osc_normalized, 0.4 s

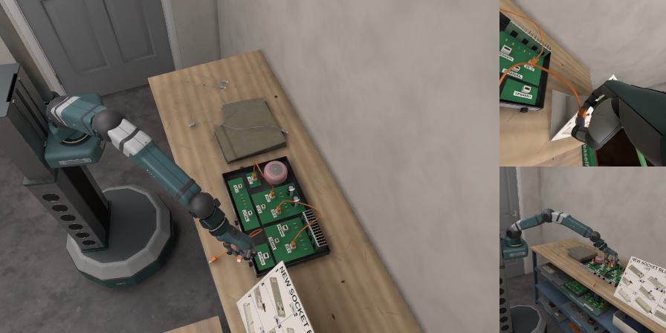R 613 -554 190, -5 -30 -95, 90 -43 9, 4, tips 18 33 107, 19 59 108, 7 44 63. Base. Camera 581 -1015 1410, 7 55 -83, 99 -13 0

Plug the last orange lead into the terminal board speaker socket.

[0.132, 0.114, -0.287, 0.253, -0.270, -0.337, 1.00, 0.000, 0.000, 0.000, 0.000, 0.000, 0.000, 0.000, 0.000, 0.000, 0.000, 0.000, 0.000]
